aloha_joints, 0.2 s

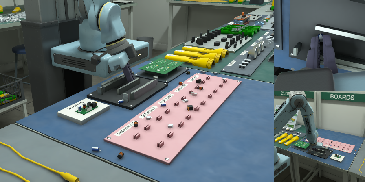R joints 72 38 32 136 36 3 -108, 374 -224 18, 35 15 -93, 40 -92 0, 6. Torso joints 488. Base. Camera 839 -913 319, -50 78 -38, 84 54 0
[1.248, 0.671, 0.557, 2.373, 0.632, 0.055, -1.883, 0.08, 0.488, 0.000, 0.000, 0.000]

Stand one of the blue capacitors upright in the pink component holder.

[1.207, 0.616, 0.528, 2.373, 0.654, 0.088, -1.843, 0.00, 0.488, 0.000, 0.000, 0.000]
